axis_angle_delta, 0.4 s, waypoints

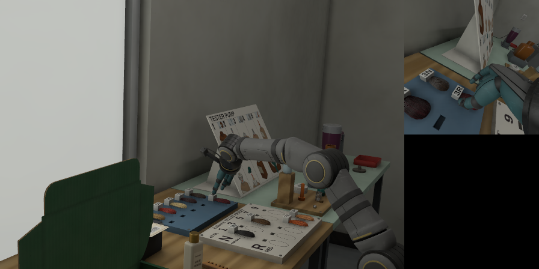R 615 -254 39, 41 -1 -91, -1 -100 0, 27, tips 13 12 105, 12 67 105, 5 36 62. Base. Camera -80 1161 521, 47 -86 -19, -87 -48 5

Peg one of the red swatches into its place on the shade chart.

position: 1.2 0.1 -1.7; gripper: 1.8; thumb: 0.0 0.6 0.0; index: 0.0 -0.7 0.0; middle: 0.0 0.0 -0.1
base: 0.0 0.0 0.0
